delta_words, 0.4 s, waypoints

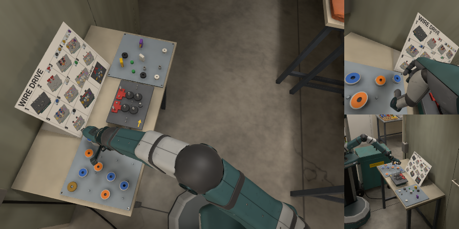R -278 876 241, -11 99 -10, -76 -2 65, 30, tips 16 16 107, 16 78 107, 6 44 74. Base. Camera 1827, 4 92 39, 100 -5 0

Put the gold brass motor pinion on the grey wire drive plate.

R left 67 down 32 near 136 tipaway 4 ccw 19 tipright 3 close 1t500500500i499500500m500500500 B500500500
